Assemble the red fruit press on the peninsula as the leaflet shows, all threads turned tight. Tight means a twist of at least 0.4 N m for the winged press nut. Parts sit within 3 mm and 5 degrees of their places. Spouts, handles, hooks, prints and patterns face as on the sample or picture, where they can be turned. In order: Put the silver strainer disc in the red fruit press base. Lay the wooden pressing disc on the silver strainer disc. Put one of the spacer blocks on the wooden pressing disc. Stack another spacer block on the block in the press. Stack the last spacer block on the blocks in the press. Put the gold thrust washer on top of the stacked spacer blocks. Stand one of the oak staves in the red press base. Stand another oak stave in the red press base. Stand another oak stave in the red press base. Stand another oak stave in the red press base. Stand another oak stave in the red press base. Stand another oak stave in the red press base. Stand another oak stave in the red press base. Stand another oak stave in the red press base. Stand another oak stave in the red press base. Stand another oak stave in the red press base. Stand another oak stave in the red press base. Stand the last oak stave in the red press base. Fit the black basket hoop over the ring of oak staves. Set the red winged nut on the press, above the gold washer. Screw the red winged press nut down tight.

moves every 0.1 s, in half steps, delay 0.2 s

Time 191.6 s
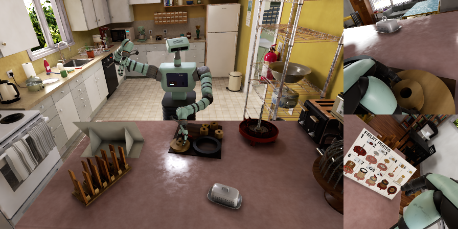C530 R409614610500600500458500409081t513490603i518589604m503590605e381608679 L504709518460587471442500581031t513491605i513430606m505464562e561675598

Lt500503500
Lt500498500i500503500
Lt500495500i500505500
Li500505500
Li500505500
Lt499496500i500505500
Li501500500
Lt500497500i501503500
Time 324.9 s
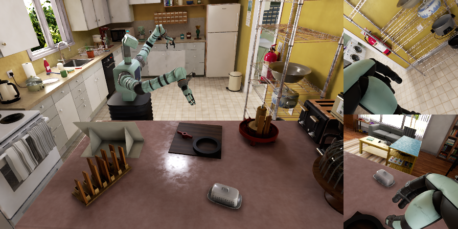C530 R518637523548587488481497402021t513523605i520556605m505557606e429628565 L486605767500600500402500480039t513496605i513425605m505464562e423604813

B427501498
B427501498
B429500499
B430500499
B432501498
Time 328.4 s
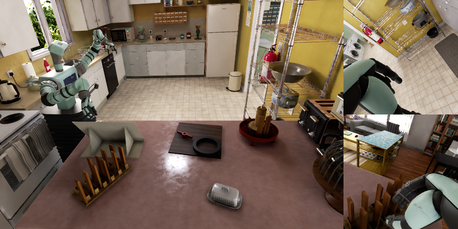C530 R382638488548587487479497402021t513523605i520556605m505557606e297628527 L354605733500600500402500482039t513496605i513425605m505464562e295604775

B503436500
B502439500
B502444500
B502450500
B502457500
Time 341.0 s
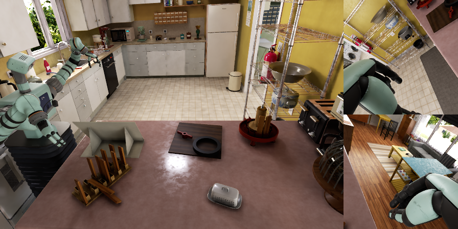C530 R383622411529595510553492415002t513532604i520547605m506547605e294623432 L347605635500600500402500479039t513496605i513425605m505464562e287604680

R504526524493468513500
R504528524493468513500i500501500
R505530523493468513500t500499500
R505528523493468510500t500499500i500501500m500501500
R504530524494466508500i500501500
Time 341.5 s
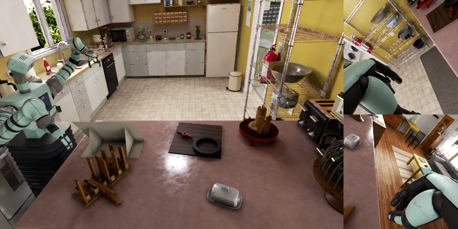C530 R384631417513599508577495436007t513530604i520549605m506549605e296627432 L347605635500600500402500479039t513496605i513425605m505464562e287604680

R504530524494466508500t500499500i500501500
R504530524496466507500t500499500i500501500
R502530526497466506500t500498500i500501500m500501500
R502530526497464506500t500499500i500501500
R504532524497464503500t500499500i500501500m500502500
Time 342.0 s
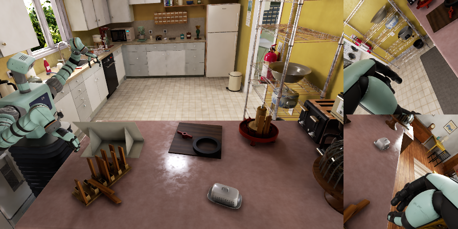C530 R385640424503600504594498465009t513528604i520550605m506550605e297632432 L347605635500600500402500479039t513496605i513425605m505464562e287604680

R504532524499466501500i500501500
R504532524501466501500t500499500i500501500
R502532523501464501500i500501500
R502530523503464500500t500498500i500501500m500501500
R502532526503464500500t500499500i500501500
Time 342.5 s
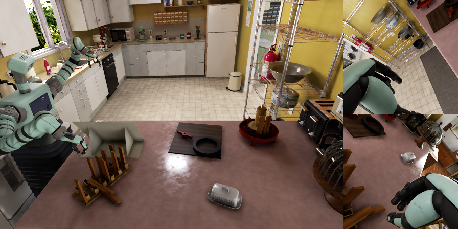C530 R387650431499600503600501498012t513527604i520552605m506552605e298637433 L347605635500600500402500479039t513496605i513425605m505464562e287604680

R502530526501464499500t500499500i500501500
R504528527501464499500i500501500
R504526527501466499500t500499500i500501500m500501500
R504526530500466500500
R504526530500464500500i500501500
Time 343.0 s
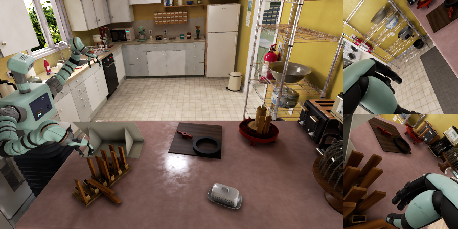C530 R388659438499600504595500532015t512526604i520553605m506553605e301643436 L347605635500600500402500479039t513496605i513425605m505464562e287604680

R505522531499464499500
R505518534499464499500
R505514537497466497500
R505510537496466496500
R503508533497470497500
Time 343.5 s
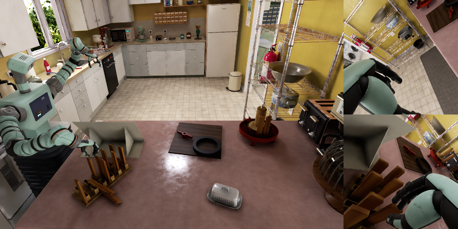C530 R390666446498600503578500562016t512525604i520554605m506554605e307646441 L347605635500600500402500479039t513496605i513425605m505464562e287604680

R502506526499478499500
R500502514499488499500
R498498504
hold
hold
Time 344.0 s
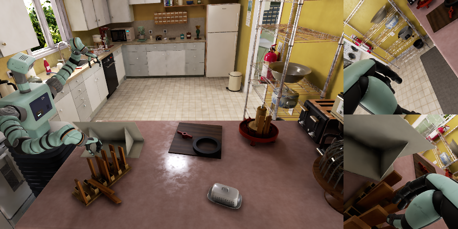C530 R391669453500600501564499577016t512525604i520554605m506554605e310647444 L347605635500600500402500479039t513496605i513425605m505464562e287604680

hold
hold
hold
R499498499
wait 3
R496508504
R494520506
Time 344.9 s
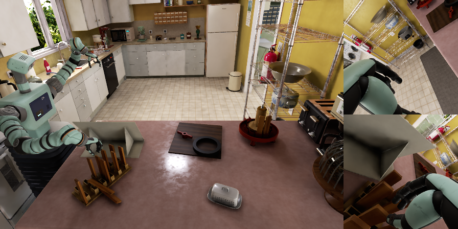C530 R391669453500600501564499577016t512525604i520554605m506554605e311647445 L347605635500600500402500479039t513496605i513425605m505464562e287604680

R494528506
R496530504499502501500
R497528503
R497522503500500500500
R496510501
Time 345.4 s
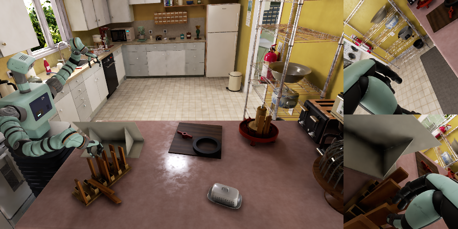C530 R391676454499600500564501576016t512525604i520554605m506554605e309651444 L347605635500600500402500479039t513496605i513425605m505464562e287604680

R497502500
hold
hold
Rt500503500i500497500m500498500
Rt500505500i500495500m500496500
Ri500495500m500496500
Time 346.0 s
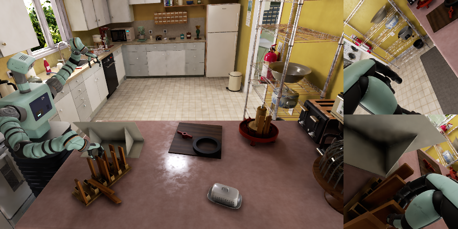C530 R391679454500600500564500577016t512525604i520554605m506553605e309652444 L347605635500600500402500479039t513496605i513425605m505464562e287604680

Rt500505500i500495500m500496500
Rt500501500i500495500m500495500
Rt500502499i500498499m499499499
Rt501509497i499497498m499498498
Rt502515495i498495498m499496498
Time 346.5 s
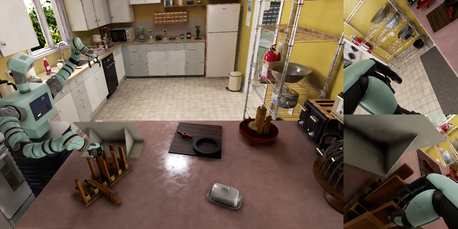C530 R391678454500600500564500577008t512528605i520548606m506549605e309652444 L347605635500600500402500479039t513496605i513425605m505464562e287604680

Rt502516495i498494498m500494498
hold
Ri499492497m500493497
hold
hold
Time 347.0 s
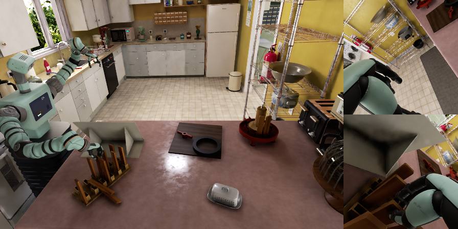C530 R391679454500600500564500577006t513531604i520549606m506549605e309652444 L347605635500600500402500479039t513496605i513425605m505464562e287604680

R497490500
R497482500
R497472500
R497462500
R497446491500504500500
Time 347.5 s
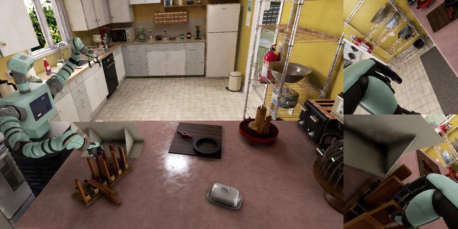C530 R391676454500600500564500577006t513531604i520549605m506549605e309651444 L347605635500600500402500479039t513496605i513425605m505464562e287604680

R499436479500510500500
R498440458500520500500
R496450443500528500500
R488442453499534499500
R482428470499534499500
